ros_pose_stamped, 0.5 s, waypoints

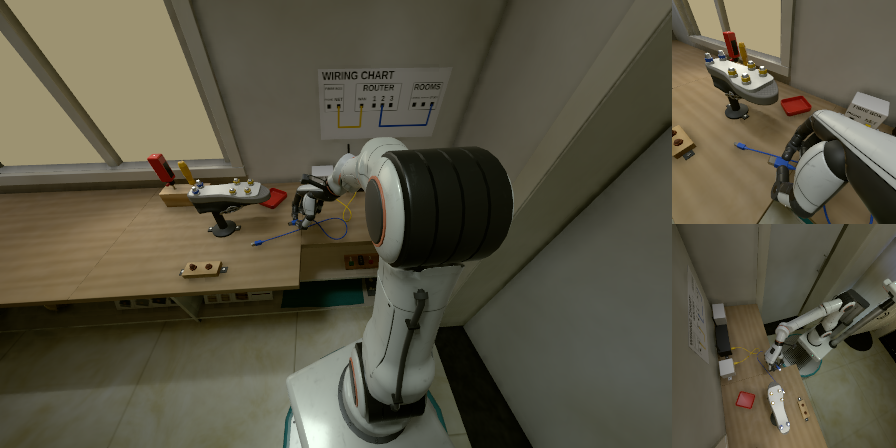R 573 11 872, -10 50 -86, 99 0 -12, 0, tips 25 51 154, 26 82 156, 9 64 89, -14 61 79, -31 60 72. Base. Camera 15 122 1424, 64 -30 -71, -42 -91 0
pose: {position: {x: 0.5728, y: 0.0109, z: 0.8724}, orientation: {x: -0.695, y: -0.669, z: -0.141, w: 0.224}}
gripper: {position: 0.0004}
thumb: {thumb_x: 0.0251, thumb_y: 0.0514, thumb_z: 0.1541}
index: {index_x: 0.0256, index_y: 0.0821, index_z: 0.1563}
middle: {middle_x: 0.0091, middle_y: 0.0640, middle_z: 0.0890}
ring: {ring_x: -0.0143, ring_y: 0.0612, ring_z: 0.0789}
little: {little_x: -0.0314, little_y: 0.0596, little_z: 0.0718}
base: {forward: 0.0000, left: 0.0000, turn_left: 0.000}

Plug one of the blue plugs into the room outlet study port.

pose: {position: {x: 0.6154, y: -0.1160, z: 0.8950}, orientation: {x: -0.833, y: -0.493, z: -0.125, w: 0.216}}
gripper: {position: 0.0000}
thumb: {thumb_x: 0.0281, thumb_y: 0.0694, thumb_z: 0.1451}
index: {index_x: 0.0291, index_y: 0.0642, index_z: 0.1464}
middle: {middle_x: 0.0091, middle_y: 0.0640, middle_z: 0.0891}
ring: {ring_x: -0.0145, ring_y: 0.0616, ring_z: 0.0785}
little: {little_x: -0.0303, little_y: 0.0587, little_z: 0.0717}
base: {forward: -0.0001, left: 0.0001, turn_left: 0.000}
